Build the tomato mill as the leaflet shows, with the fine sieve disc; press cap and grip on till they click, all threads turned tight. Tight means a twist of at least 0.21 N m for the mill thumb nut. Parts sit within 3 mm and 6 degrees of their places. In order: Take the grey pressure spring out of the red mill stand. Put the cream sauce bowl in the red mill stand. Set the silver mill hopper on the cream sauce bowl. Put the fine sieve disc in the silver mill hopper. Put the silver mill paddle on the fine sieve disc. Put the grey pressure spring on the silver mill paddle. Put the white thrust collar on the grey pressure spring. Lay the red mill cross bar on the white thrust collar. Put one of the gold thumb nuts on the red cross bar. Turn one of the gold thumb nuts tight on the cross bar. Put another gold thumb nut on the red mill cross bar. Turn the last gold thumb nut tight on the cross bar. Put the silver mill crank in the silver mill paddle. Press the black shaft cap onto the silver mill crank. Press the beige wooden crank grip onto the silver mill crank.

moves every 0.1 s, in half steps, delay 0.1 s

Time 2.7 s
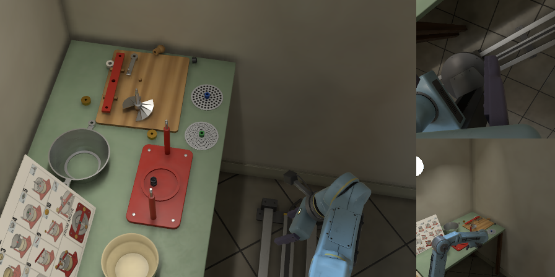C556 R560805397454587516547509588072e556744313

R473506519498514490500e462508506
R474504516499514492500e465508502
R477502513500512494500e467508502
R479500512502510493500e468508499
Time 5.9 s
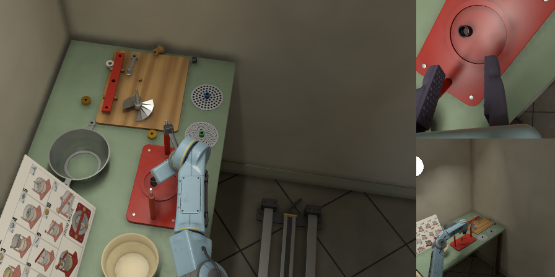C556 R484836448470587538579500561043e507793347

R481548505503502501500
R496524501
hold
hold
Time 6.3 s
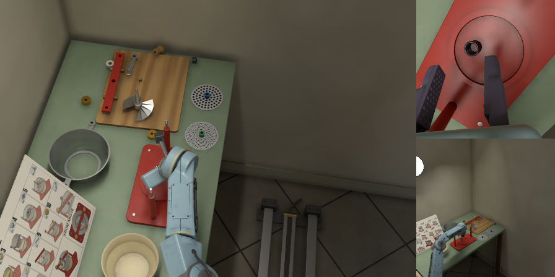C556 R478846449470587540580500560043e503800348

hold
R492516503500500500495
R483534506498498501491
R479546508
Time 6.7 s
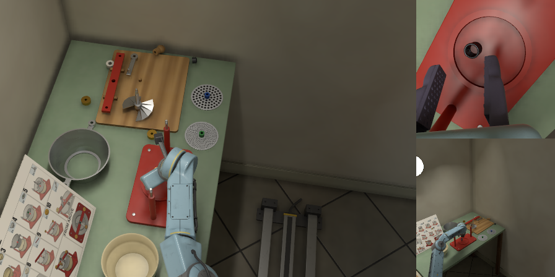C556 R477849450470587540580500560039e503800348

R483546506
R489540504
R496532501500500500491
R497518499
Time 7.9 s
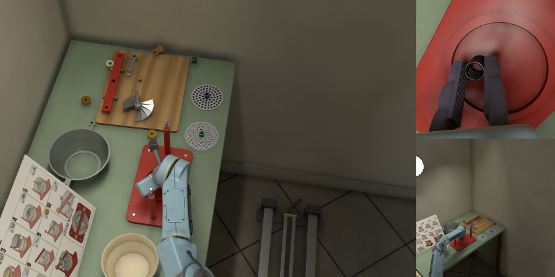C556 R473859451469587539579501561019e502808350

R500466500
R500460500
R500464500
R500480500
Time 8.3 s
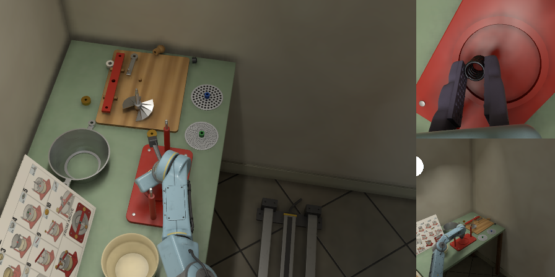C556 R473853451469587539579501561019e503805350

hold
R500500500
hold
R497496499
R482482496
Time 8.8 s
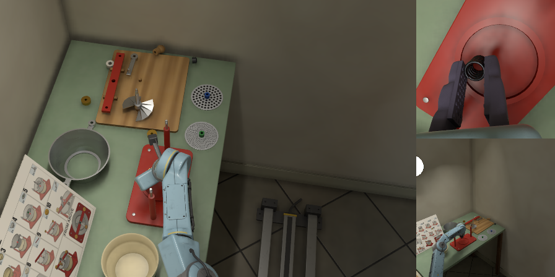C556 R473851451469587539579501561019e503804350

R464464494
R446446492
R436438489
R429446469
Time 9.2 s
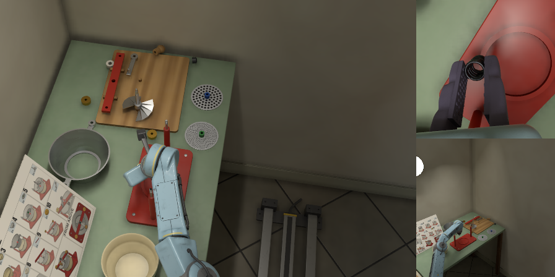C556 R464842449470587539579500561018e504805351

R424464449
R437494440
R462530444
R474548441e438488420
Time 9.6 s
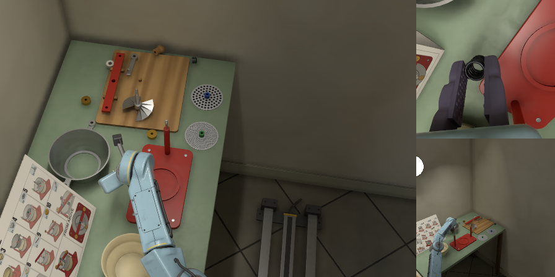C556 R450837438469587539579501561018e499803346

R480562435e442492417
R482576430e449492419
R484580433
R486572445
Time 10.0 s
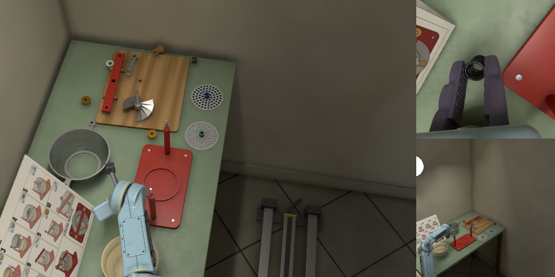C556 R446852424469587539579501561018e486801328

R492556467
R498538488
R502522499500502500500
hold
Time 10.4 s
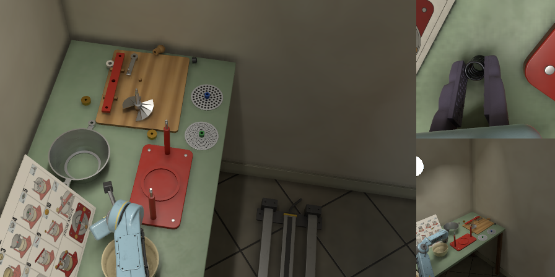C556 R444862418470587538580501561018e482802321

hold
hold
R498500501502500499515
hold
hold
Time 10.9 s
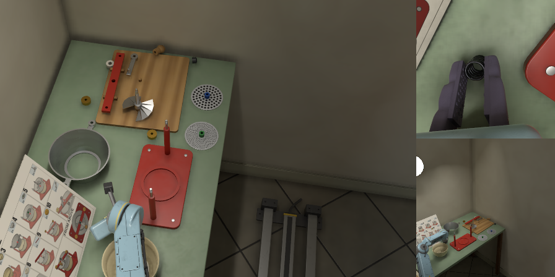C556 R445863418471587539580500560018e481803321

R500500500
R501496502
R503482503
R511462500501500502500
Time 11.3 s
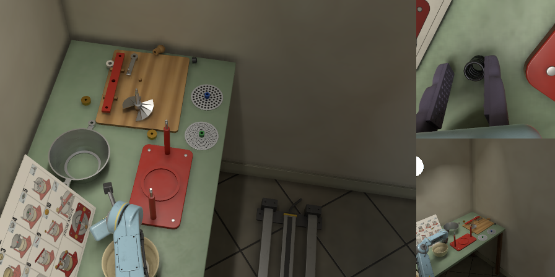C556 R444863418471587539580500560033e481803321

R529450487501502504500
R549446471502504506500
R564444459502504506500
R571446456502506506500
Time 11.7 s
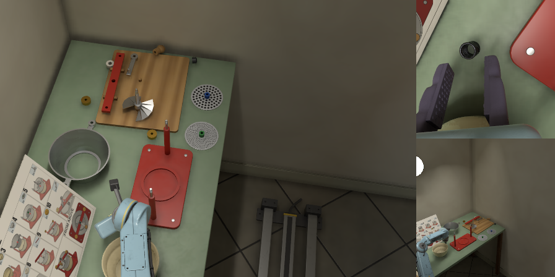C556 R451853415469586541581501559033e484793316

R571450456502506506500
R573450456501506508500
R571452456500506506500e541434455
R566456460502506506500e540444458
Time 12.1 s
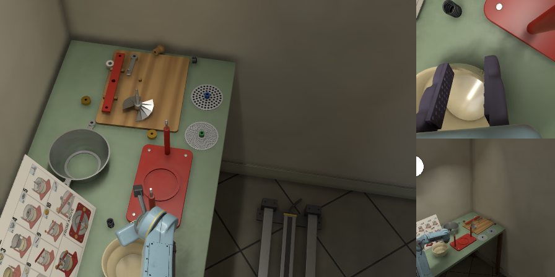C556 R466842406466583543583505556033e492776306

R545484473501504504500e527466475
R527508486
R507514495
R501504497
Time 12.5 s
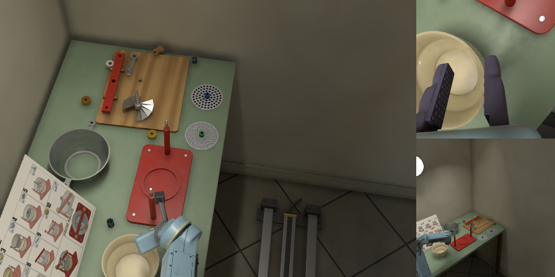C556 R477837400464582545584507553033e498768300

hold
hold
R499516492500500500496
R500532483500500500492
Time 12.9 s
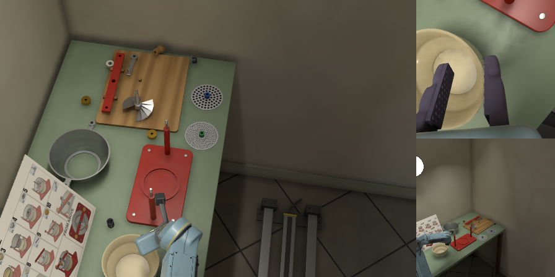C556 R477838399464582545584507553033e498768300

R499542479
R499544479
R496542484
R495536491
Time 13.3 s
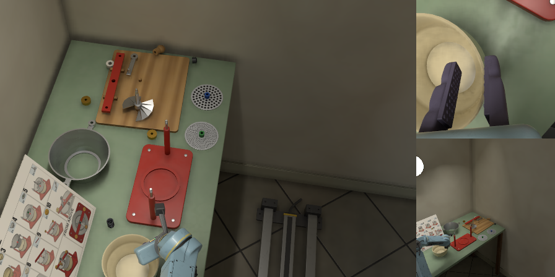C556 R477846395464582545584507553025e497769299

R496532495
R497526497500500500486
R497516499
R497506499
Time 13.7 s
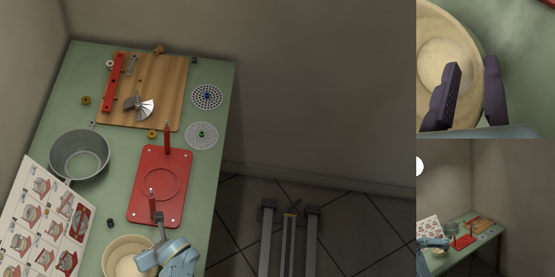C556 R476853394464582545584507553025e494772299

hold
R497500499500500500489
hold
hold
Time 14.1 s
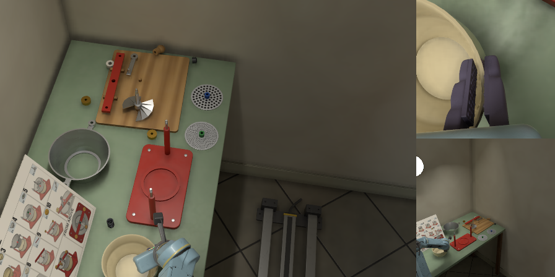C556 R476854394464582545584507553006e494772300

hold
R500496500
R500478500
R500452500500500500500
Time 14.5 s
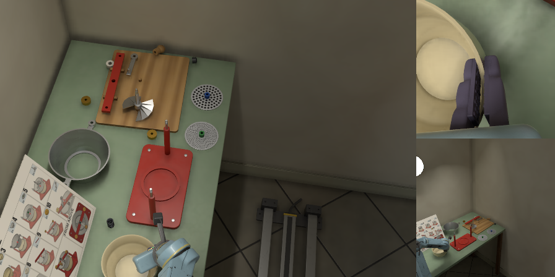C556 R476854394464582545584507553005e494772299

R500424500
R500404500
R500396500
R500394500
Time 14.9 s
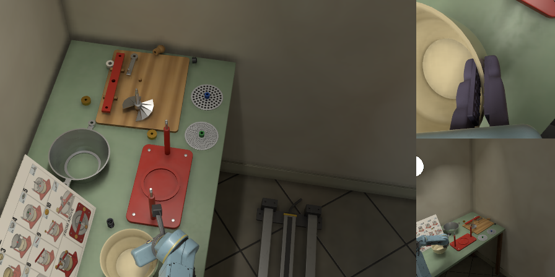C556 R476839394465582545584507553005e499766295

R498396501
R498398501
R499398503
R500404500
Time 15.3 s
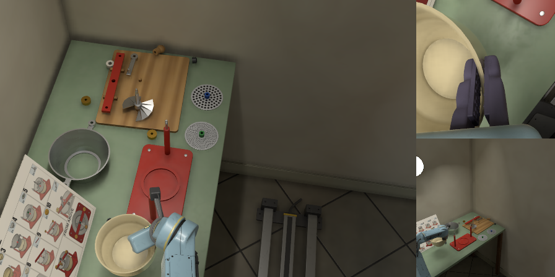C556 R475817393465582545584507553005e504760291

R500426500
R500448500
R498474501
hold
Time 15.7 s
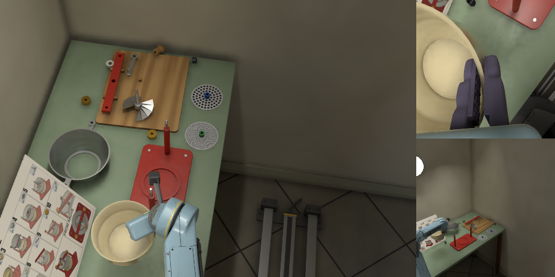C556 R476800393465582545584507553005e508758290

hold
R502500499499500503500
R502498499
B500494500
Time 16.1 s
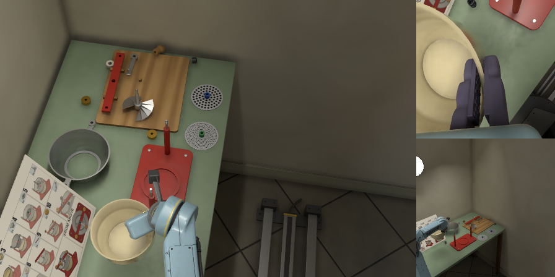C556 R475799393465582545584507553005e508758290

B500483500
R501500502499500503500 B500471500
R501500502 B500460500
B500451500
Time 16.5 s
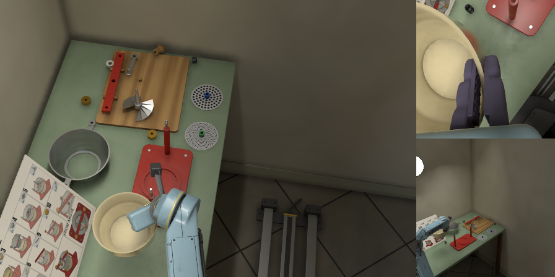C556 R476799400464582545584507553005e509757297

B500444500
B499440501
B499438501
B500440500
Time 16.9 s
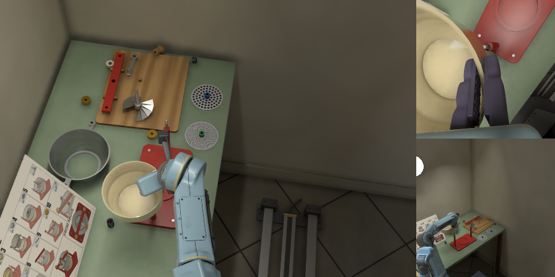C556 R479799424464582545584508553005e512757320

B500443500
B500447500
B500454500
B500464500
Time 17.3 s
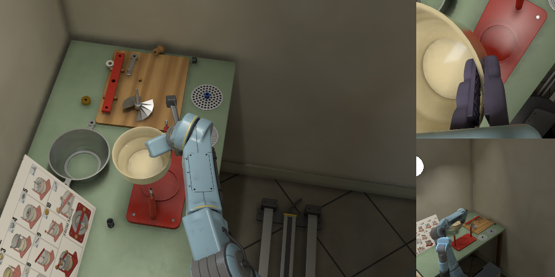C556 R483799449464582545584508553005e516757346

B500474500
B499486500
hold
hold
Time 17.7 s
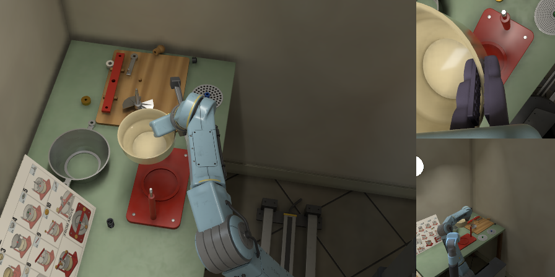C556 R485799462464582545584508553005e518757358

hold
hold
hold
hold
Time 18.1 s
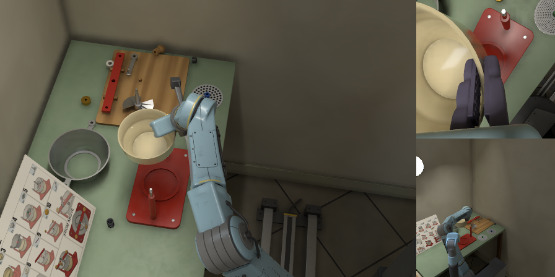C556 R485799461464582545584508553005e518757357

R504522499499500503500
R510552498497500503500
R514580497497502503500
R516598496496502506500
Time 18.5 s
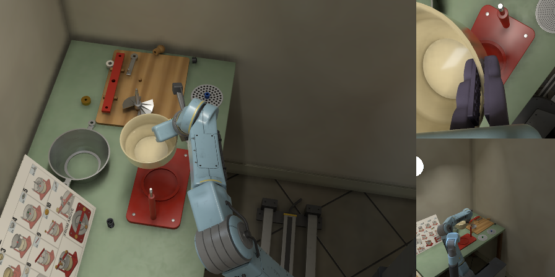C556 R486807461463582544584509553005e517758358

R516608496
R518608497495500504500
R518604496493502505500
R518602496494502507500
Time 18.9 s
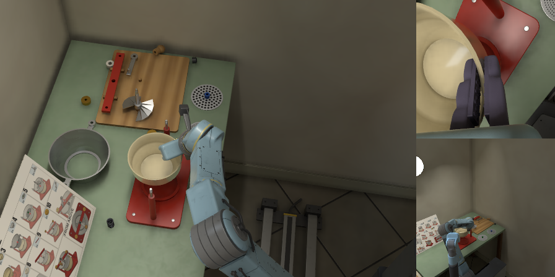C556 R489831461462582543585513552005e515760362

R511580496
R508552497
R504524499
R500506500
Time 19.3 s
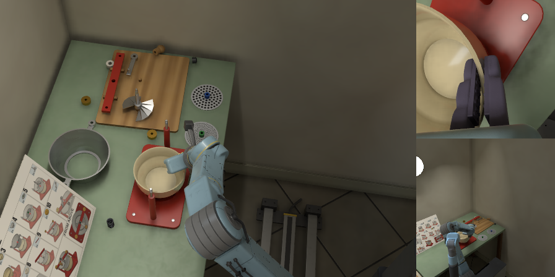C556 R492847460461582542585515551005e512764368

R499498498
hold
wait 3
R499496498
hold
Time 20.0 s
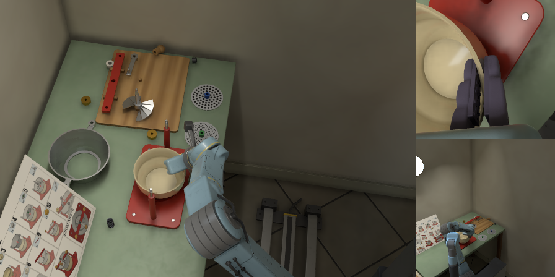C556 R492847460461582542585515551005e512764368

hold
hold
R500504500
R500510500497502503500
R500510500
